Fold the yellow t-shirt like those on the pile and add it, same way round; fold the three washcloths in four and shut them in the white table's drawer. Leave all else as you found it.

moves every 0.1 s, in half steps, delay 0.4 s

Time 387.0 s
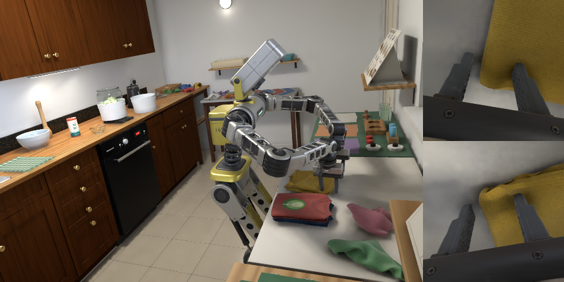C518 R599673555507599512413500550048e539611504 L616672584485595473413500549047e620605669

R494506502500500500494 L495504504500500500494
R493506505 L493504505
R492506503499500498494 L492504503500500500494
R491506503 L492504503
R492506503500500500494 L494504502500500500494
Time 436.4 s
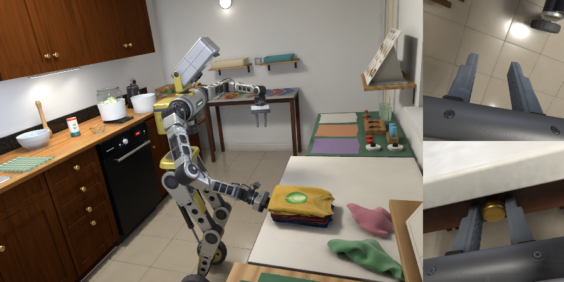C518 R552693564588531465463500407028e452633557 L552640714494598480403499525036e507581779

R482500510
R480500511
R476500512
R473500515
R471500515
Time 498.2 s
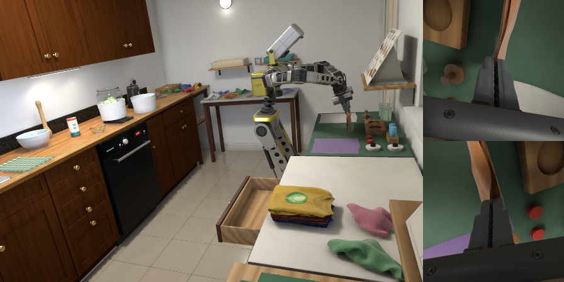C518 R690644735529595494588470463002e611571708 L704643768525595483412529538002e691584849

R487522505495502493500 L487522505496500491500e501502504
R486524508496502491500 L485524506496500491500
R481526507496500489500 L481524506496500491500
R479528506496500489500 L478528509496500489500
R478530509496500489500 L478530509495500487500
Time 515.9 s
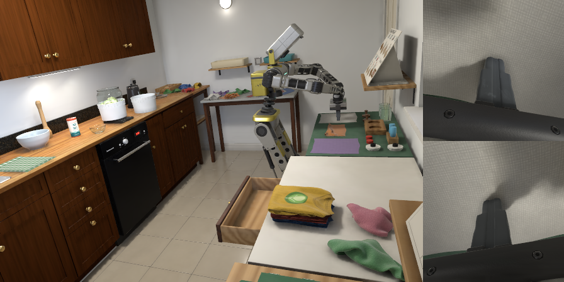C518 R701675808500600500594500465000e650600761 L712675837501600499406501535000e692592901

L506506500
R506508498
R506508498499500498500
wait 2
R505504496 L506502500
R507498495 L506496500
R507492495 L504492500
R502486499 L500486500
R498482501 L498482501
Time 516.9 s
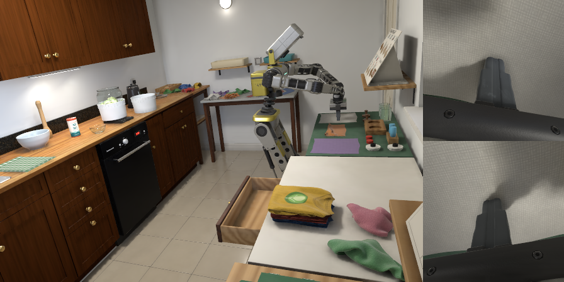C518 R701675808500600500594500465000e650600761 L712675837500600499406501535000e692592901

R500480500 L500480500501502502500
R499476498 L500476500
R497472497500500500513 L500472500500500500513
R497466497 L499466503
R499460496503500501514 L500460504500500500515
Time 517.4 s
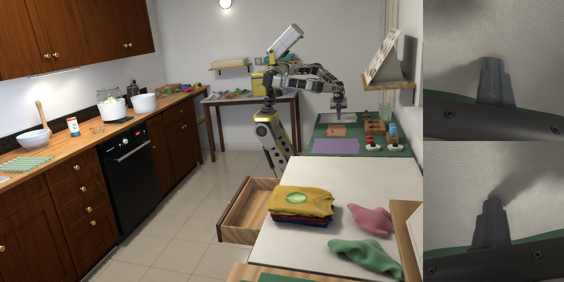C518 R702672807501600500594499465000e650598760 L713672837501600499406501535000e692591902

R498452494 L500452506
R494446496500500500515 L499446509500500500514
R493440494e499464481 L500440511
R492440490500500500516e498462479 L501438513501500502516
R492444490e496468480 L499444513
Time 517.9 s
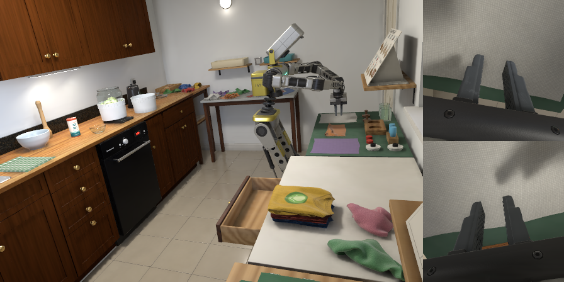C518 R701664807501600501594499465023e650594757 L713664838500600499407501536024e692587904

R491452489500500500510e498472484 L500454515500500500510
R492470486 L504470516
R493490483 L505490517
R492516480499500503500 L508516520e494498511
R491536473 L510538526
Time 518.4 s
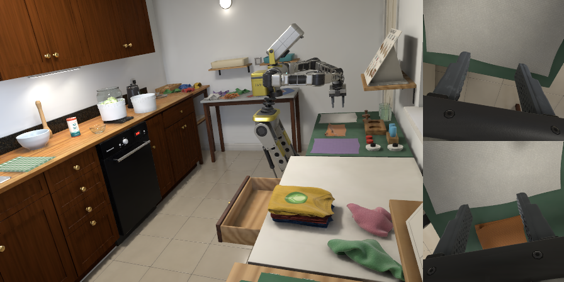C518 R700648804501600501594499465054e650585751 L713648841500600499407500535054e690581909

R491552471 L513550527
R492558475 L510558524502500499500
R494556481 L507558519
R497552486 L505552513
R498546490 L504544509
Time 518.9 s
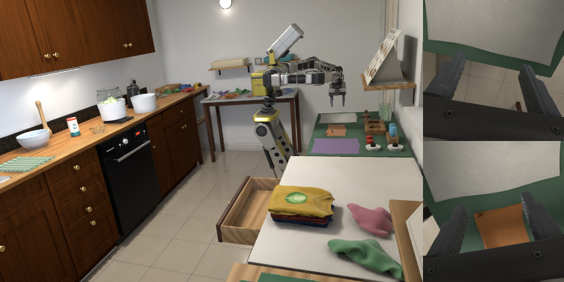C518 R697648799501600500594500465064e648584746 L715648846500600499407501536064e688580913

R498538494 L501538504
R499532498 L501532502
R499528498 L501528502
R499524498 L501524502
R500522500 L500520500
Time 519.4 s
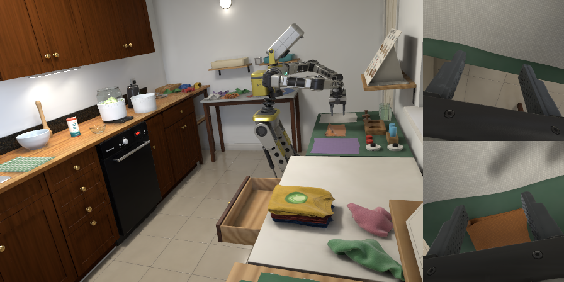C518 R696662795500600501594500465064e646592744 L717662851500600499407501536064e688586914

R500518500 L500518500
R500516500 L500516500
R500514500 L500514500
R500510500 L500512500
R500506500
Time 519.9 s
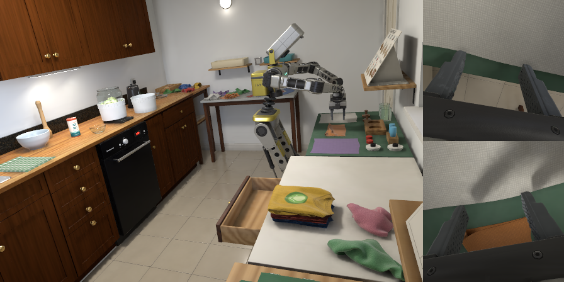C518 R696670794501600500594500465064e646596745 L717669851500600499407501536064e688589912

hold
hold
hold
L500502500
R500504500
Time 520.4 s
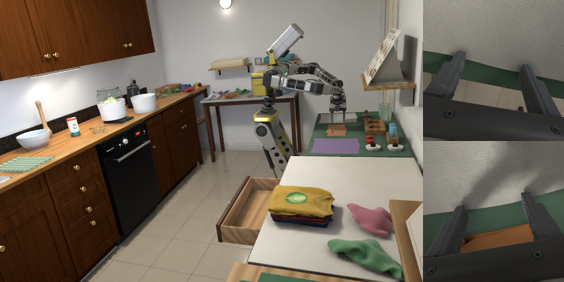C518 R696673794501600500594500465064e645598745 L717673851500600499407501536064e688590912

R500506500 L500504500
R500506500 L500504500
R500506500 L500504500
R500508500 L500504500
R500508500 L500506500
R500506500 L500506500
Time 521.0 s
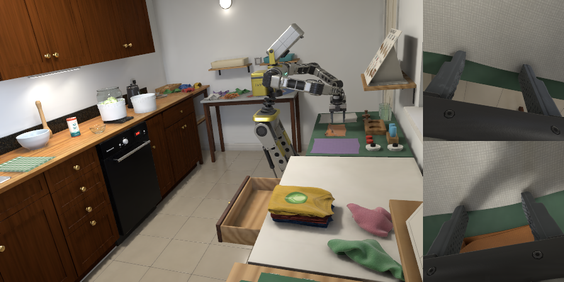C518 R695674794501600500594500465064e645599745 L717673851501600499407501536064e688590912

R500508500 L500506500
L500506500
L500506500
hold
hold
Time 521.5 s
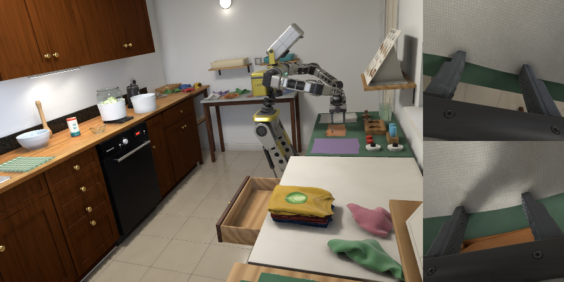C518 R696675794500600500594500465064e645599746 L717675851501600500407501536064e688591911

R500508500499500498494 L500506500500500500494
R500506500
L500504500
R502506499500500500500 L500506500
R502506499500500500494 L500506500500500500494
R500506500
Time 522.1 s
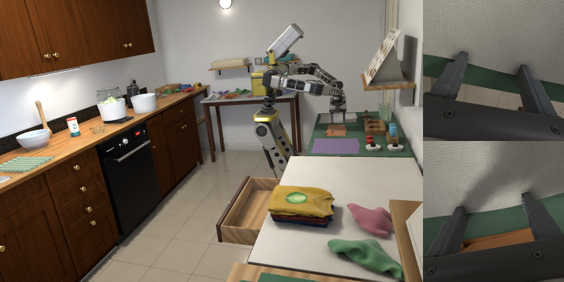C518 R695675794500600500594500465058e645599746 L717675851500600500407500536058e688591911

R500506500499500498500
hold
R500504500500500500494 L500504500500500500495
R500506500
L500506500
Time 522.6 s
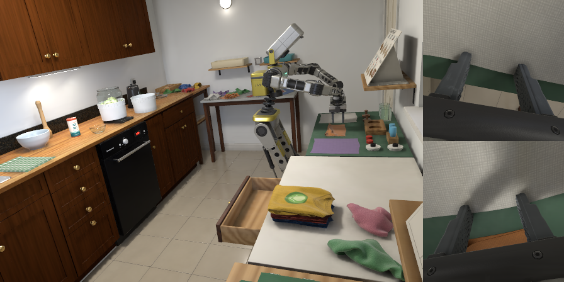C518 R695675794500600500594500465052e645599746 L717675851500600500407500536052e688591911

hold
R500506500499500498495 L498506501500500500494
hold
hold
hold
R499506498500500500494 L499506503500500500494
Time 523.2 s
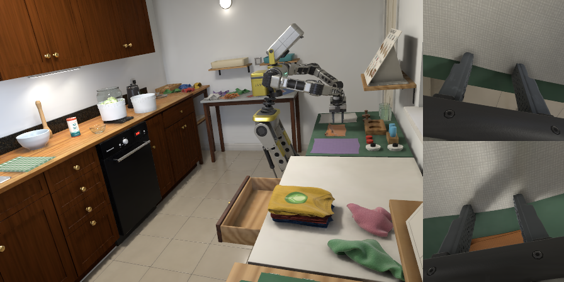C518 R695675794500600500594500465047e645600746 L717675851500600500407500536047e688591911

hold
R501506497 L499506503
R501508497
R501508497499500498494 L499506503500500500495
hold
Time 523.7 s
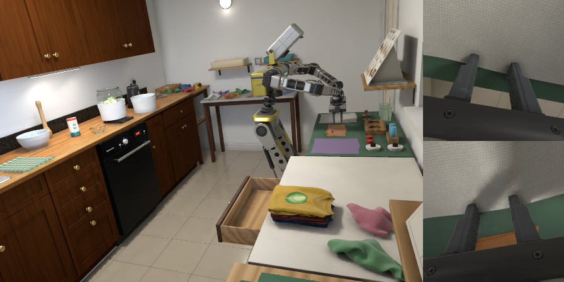C518 R695675794500600500594500465036e645599746 L717675851500600500407500536035e688591911

R500506500500500500500
hold
R500508500500500500494 L500504500500500500494
hold
L500506500
R501506497
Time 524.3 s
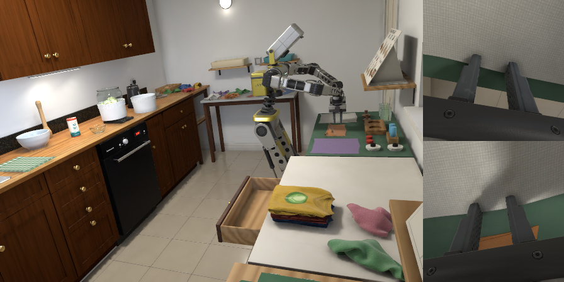C518 R695675794500600500594500465030e645600746 L716675851500600500407500536030e688591911

R501506497499500498494 L500506500500500500494
R501508497
hold
hold
R499508498500500500495 L500506500500500500494
L500508500
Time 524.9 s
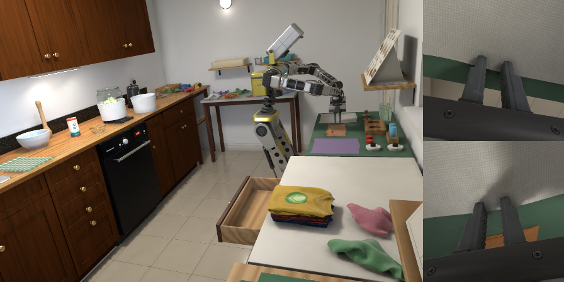C518 R695675794500600500594500465018e645600746 L716675851500600500407500536018e688591911

hold
hold
R504506499500500500487 L500506500500500500488
hold
hold
hold
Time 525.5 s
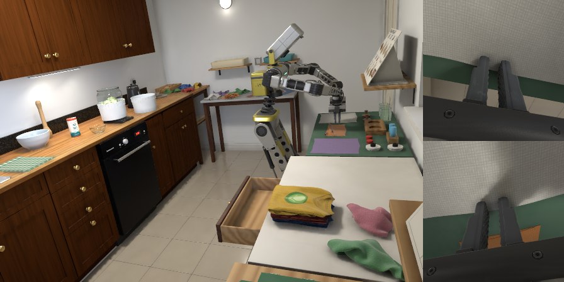C518 R695675794500600500594500465013e645600746 L716675851500600500407500536012e688591911

R501506497
L501504502
hold
hold
L500506500
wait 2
R499500498500502500500 L501502502
R499496498 L499498503
R502492499500502500500 L499492503498498501500
R500488500500504500500 L500488500
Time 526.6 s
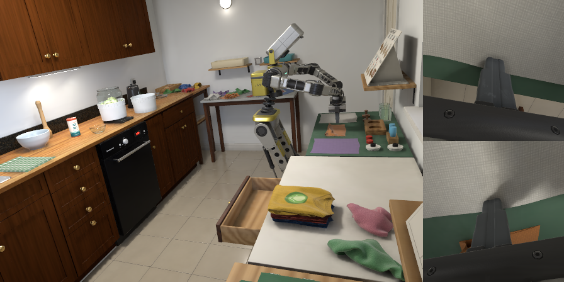C518 R695675794500600500594500465000e645600746 L716675851501600500407501536000e688591911

R500486500 L500488500
R499486498500502500500 L500488500
R499488498500504500500 L501488502
R499488498500504500500 L500488500
R499486496500504500500 L500488500498500501500
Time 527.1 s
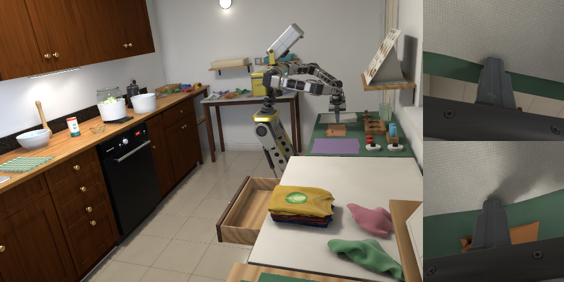C518 R695673794500600500593500463000e645599745 L716673852500600499406500535000e688591912

R499486496500504500500 L500486500
R499490496500506500500 L499486503
R498490494500510500500 L499486503
R497490493500516500500 L499484503499500503500
R497490493500522500513 L499484503
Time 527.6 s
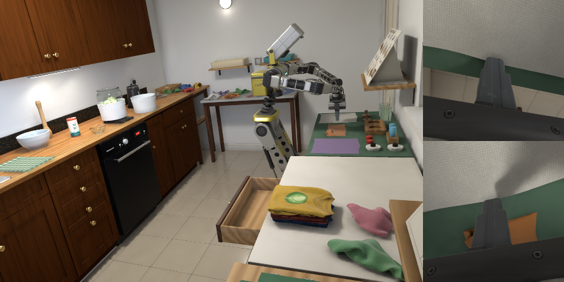C518 R694670794500600500592500460000e645597744 L716670852500600498406500535000e687590914

R496490489500526500500 L499484503498500501500
R495490487500526500500 L499482503496500501513
R493490483500528500500 L497482503
R492490480500530500513 L498482505498500501500
R490488476500530500500 L498480505498502501500
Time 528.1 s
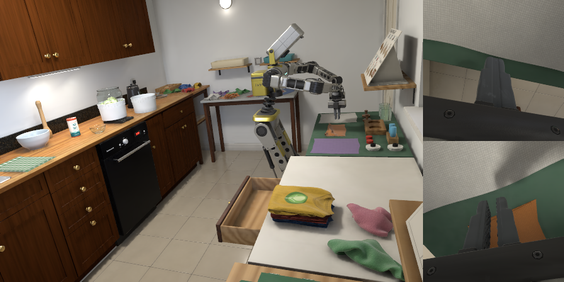C518 R694667792500600500586500449009e644596742 L716666853499600498406500535000e686588915

R489488472500532500500e488488475 L498480505496502501500
R489490472500534500500 L496480506
R487492468501534502514 L496480506498500501511
R487490467501534502500 L496480506498500501500
R485490467500534500500 L496482506496500501500
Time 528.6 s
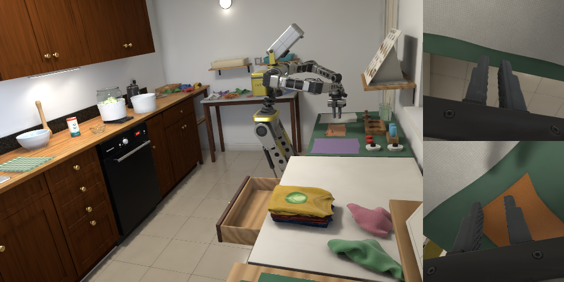C518 R692664787501600500569499428026e641595737 L715661854498600495407500535013e685586918

R485492467500534500500 L496482506
R487494467500534500515 L495482509498500501509
R487496467500534500500 L495480509496502501500
R487496468500534500500 L494482507
R488496470500532500500 L494484507498500501500
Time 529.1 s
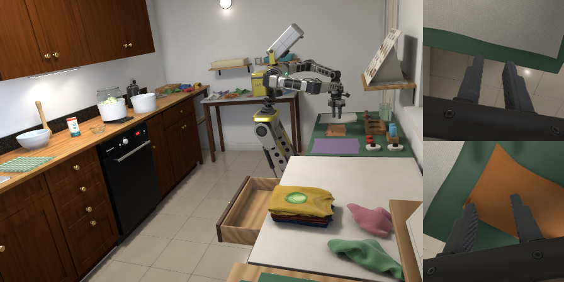C518 R687661778500600500539500408040e637593729 L714655855497600492407500536024e683585922

R490498474500532500511e484492483 L494484507498500501508
R490500476501530502500 L495484509496500501500
R491500478500526500500 L495484509496500501500
R493502481500520500500 L494486507496500501500
R493506483500516500500 L492488507496502501509
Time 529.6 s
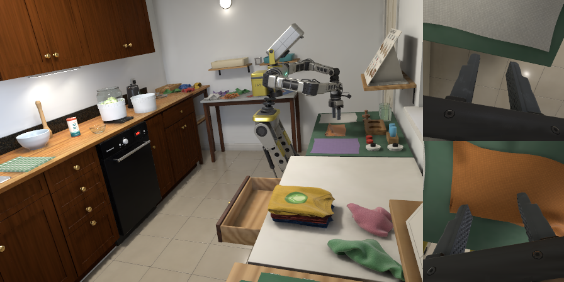C518 R684659769501600500508500400066e631593722 L712650857496599490407500536041e680583925

R494510485500514500500 L493488509496502501500
R492514486500512500500 L492488507496500501500
R492516486500512500500 L492490507
R495516487500512500500 L492490507498500501500
R496516489500510500500 L492492507496502501500
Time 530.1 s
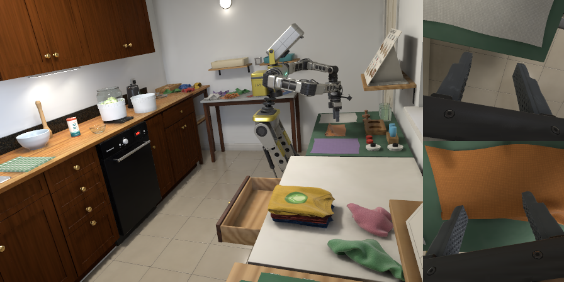C518 R682660764501600500487500401066e627592719 L711646860495599486407500537050e677582928

R496516489500510500500 L492492507496502501510
R496516491500510500500 L491492506
R496516491500508500500 L493492505498500501500
R497514493500508500500 L494494507
R497514493500508500500 L494496507499500503500
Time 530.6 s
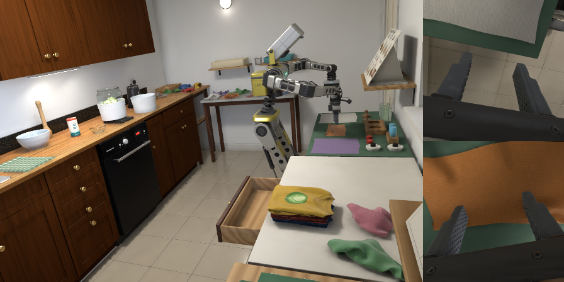C518 R680664760501600500477500403066e624594717 L709643862493598483407500538051e674582931

R498514494500506500500 L493496505
R498512494500506500500 L495494504498500501506
R498512494500506500500 L496494506
R498510494500506500500 L496496506498500501500
R499506496
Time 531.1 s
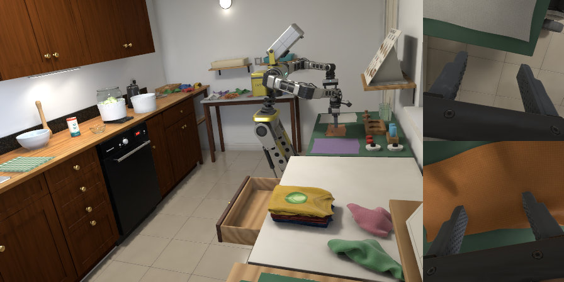C518 R679669758501600500469500405066e622596716 L707642863492598482407500538060e672581933

R499502498500502500500
hold
hold
hold
hold
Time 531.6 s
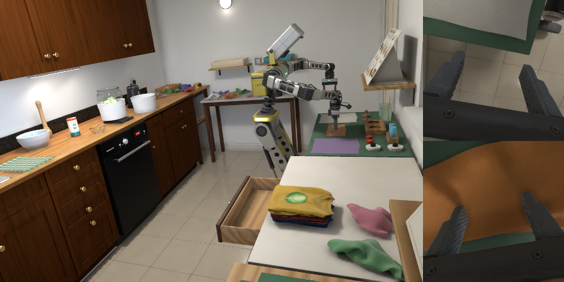C518 R679671757500600500465500406066e621598716 L706641864492598481407500538066e670581935

R500506500
R500512500
R500514500
R500508500
R500504500
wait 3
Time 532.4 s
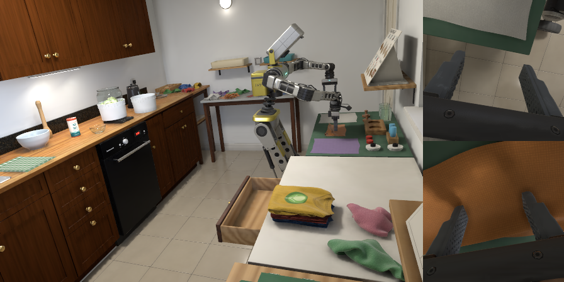C518 R678673757500600500464500407066e621599717 L706641864492598481407500538066e670581935

R500502500
R500504500
R500508500
R500508500
R500510500
R500510500
R500510500501500502500
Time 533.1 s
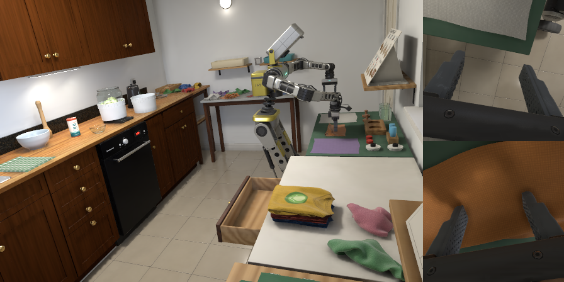C518 R678674757500600500465500406066e621599717 L706641864492598481407500538066e671581935

hold
hold
R500510500500500500494
hold
R498508501
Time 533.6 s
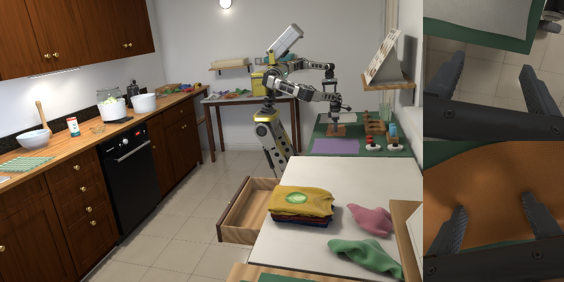C518 R678675757500600500465500406066e622600717 L706641865492598481407500538066e671581935

hold
R498506501500500500494
hold
R500508500
hold
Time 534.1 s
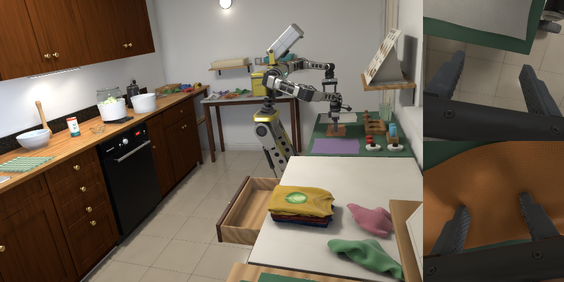C518 R679675757500600500465500406060e622600717 L706641864492598481407500538066e670581935

R498508501500500500494
hold
hold
hold
hold
hold
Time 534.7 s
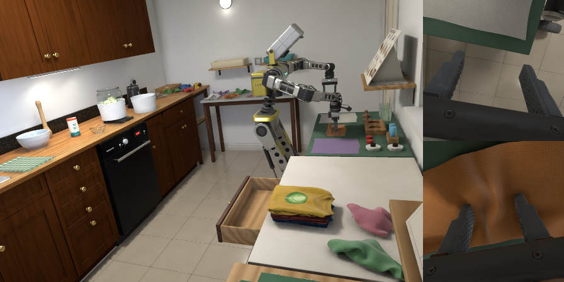C518 R679675757500600500465500406049e622600717 L706641864492598481407500538066e670581935

R498510501
hold
R497508499
hold
hold
hold
hold
R498510501
hold
hold
hold
R497508499
hold
hold
hold
R498510501
hold
hold
hold
hold
R497508499
hold
hold
hold
R498510501
hold
hold
hold
R497508499
hold
hold
hold
R498510501
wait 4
R497508499
hold
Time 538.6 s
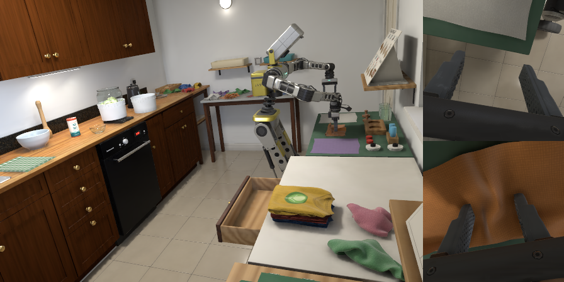C518 R679675757501600500465500406049e622600717 L706641865492598481407500538066e670581935

hold
hold
R498510501
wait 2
R498510501501500502494
hold
R498508501
R497508499500500500497
hold
R497510499
R497510499501500502497
R498510501501500502496
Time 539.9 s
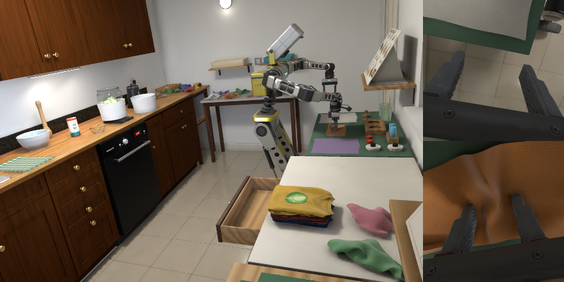C518 R679675757500600500465500406040e622600717 L706641864492598481407500538066e670581935

hold
R498508501
R498508501500500500494
hold
R498508501500500500494
hold
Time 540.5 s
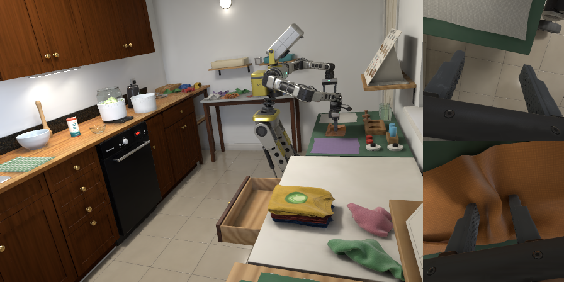C518 R679675757500600500465500406036e622600717 L706641864492598481407500538066e671581935

R498510501
hold
hold
R498508501
hold
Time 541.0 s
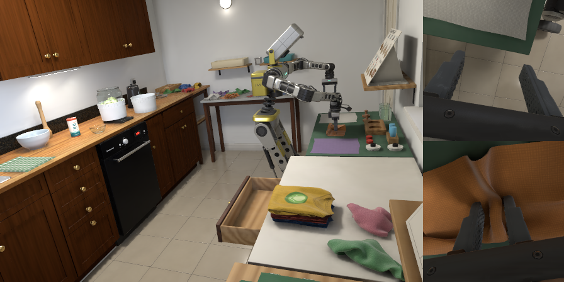C518 R679675757500600500465500406025e622600717 L706641864492598481407500538066e670581935

hold
hold
hold
hold
hold
R498510501
hold
R498508501
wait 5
R498510501
hold
R498508501
hold
hold
hold
hold
R498510501
hold
R498508501
hold
hold
hold
hold
R498510501
hold
R498508501
hold
hold
hold
hold
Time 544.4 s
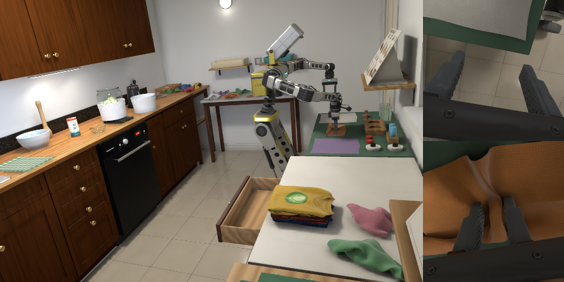C518 R679675757500600500465500406025e622600717 L706641864492598481407500538066e670581935

R498510501
hold
R498508501
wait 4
R498510501
hold
R498508501501500502494
hold
R498508501500500500497
hold
R497510499500500500497
L500500500
R498510501501500502497
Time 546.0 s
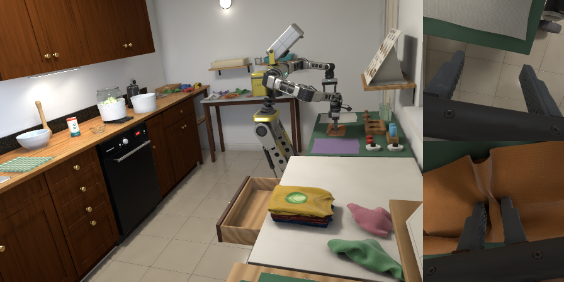C518 R679675757500600500465500406019e622600717 L706641864492598481407500538066e670581935

hold
R498508501501500502494
R498508501500500500494
R498510501
hold
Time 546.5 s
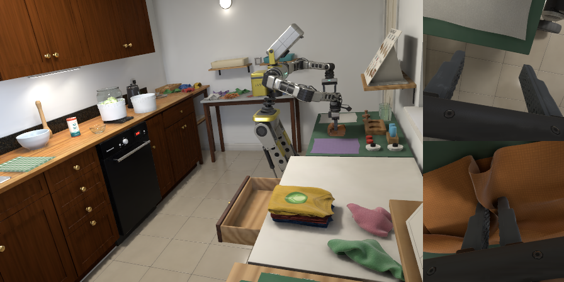C518 R679675757500600500465500406012e622600717 L706641865492598481407500538066e670581935

hold
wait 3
R498510501501500502510
R498508501
hold
hold
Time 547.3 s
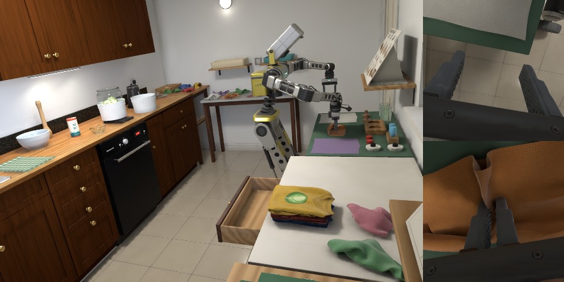C518 R679675757500600500465500406008e622600717 L706641865492598481407500538066e670581935

R497510499500500500510
R497508499
hold
hold
R496508500499500503510
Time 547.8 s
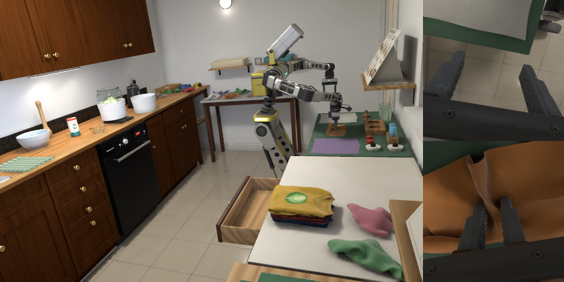C518 R679675757500600500465500406028e622600717 L706641865492598481407500538066e670581935

hold
R497508499500500500500
hold
R497510497501500502511
R497508497
hold
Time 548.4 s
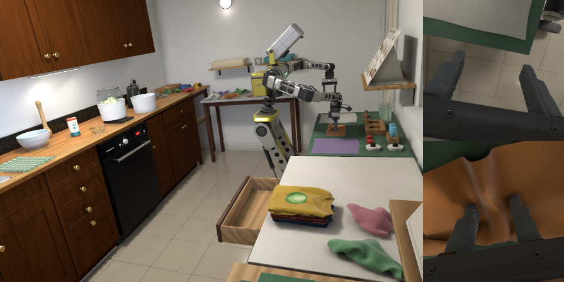C518 R679675757500600500465500406037e622600718 L706641865492598481407500538066e670581935

hold
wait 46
R497510497500500500510
hold
R495508498
hold
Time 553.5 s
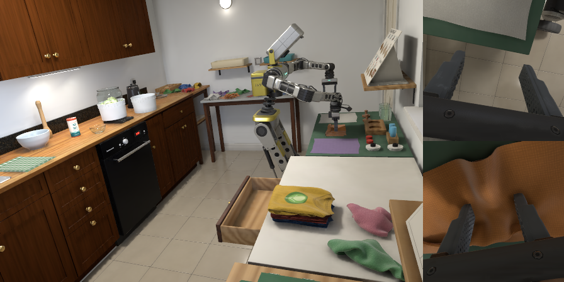C518 R679675757500600500465500406048e622600717 L706641865492598481407500538066e670581935

R495510498499500503510
hold
R497508497
hold
R497508497500500500504
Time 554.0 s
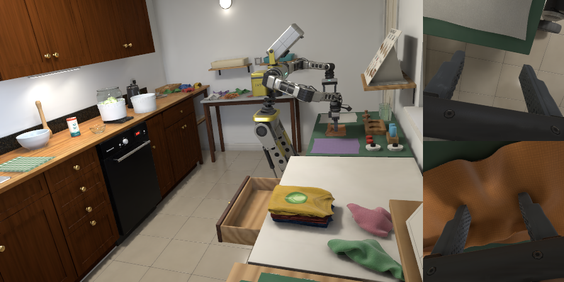C518 R679675757500600500465500406068e622600717 L706641865492598481407500538066e670581935

hold
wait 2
R496500500
R496488501
R500480504501500502500
R502478510
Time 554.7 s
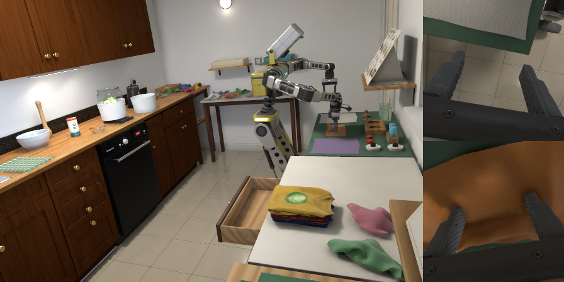C518 R679675757501600500465500406071e622600717 L706641865492598481407500538066e670581935

R506480521498500501500
R511482532498500501491
R516484545
R518488555498500501500
R519492557
